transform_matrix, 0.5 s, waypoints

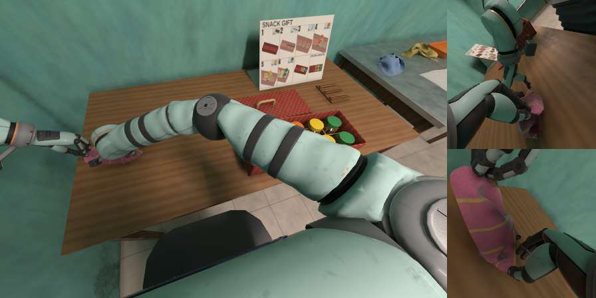R 508 206 32, 0 0 -100, 98 18 -1, 23, tips 12 21 104, 17 57 106, 3 57 105. L 479 320 108, 0 -1 -100, -21 98 -1, 0, tips 11 -34 105, 17 -40 105, 3 -41 106. Base. Head -17 52. Camera 134 -19 542, 48 -19 -86, -29 -96 4
right matrix: -0.176 0.984 -0.005 0.508 0.984 0.176 -0.004 0.206 -0.003 -0.005 -1.000 0.032; gripper: 0.023; thumb: 0.012 0.021 0.104; index: 0.017 0.057 0.106; middle: 0.003 0.057 0.105
left matrix: -0.979 -0.206 -0.002 0.479 -0.206 0.979 -0.006 0.320 0.003 -0.005 -1.000 0.108; gripper: 0.000; thumb: 0.011 -0.034 0.105; index: 0.017 -0.040 0.105; middle: 0.003 -0.041 0.106
base: 0.000 0.000 0.000
head: -0.300 0.902

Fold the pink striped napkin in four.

right matrix: -0.172 0.985 -0.004 0.507 0.985 0.172 0.003 0.209 0.004 -0.004 -1.000 0.012; thumb: 0.013 0.021 0.104
left matrix: -0.979 -0.206 -0.001 0.479 -0.206 0.979 -0.006 0.320 0.002 -0.005 -1.000 0.108; thumb: 0.015 -0.052 0.098; index: 0.016 -0.031 0.101; middle: 0.004 -0.035 0.103
